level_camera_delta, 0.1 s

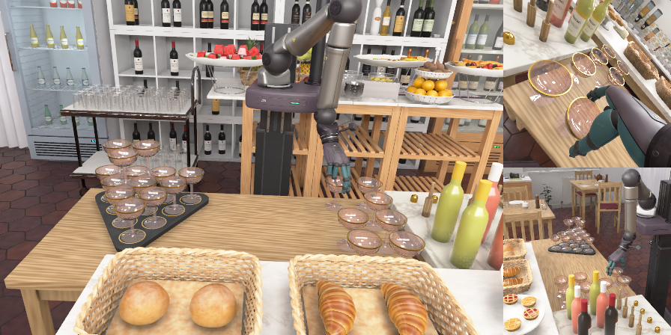R 318 538 1167, 0 100 0, 30 1 -95, 96, tips 15 -12 123, 23 106 124, 7 106 126, -10 40 66, -22 39 59. Base. Camera 639, 1 39 92, 100 -4 0

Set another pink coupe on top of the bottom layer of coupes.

R500505500500500500500t500500500i500500500m500500500r500500500l500500500
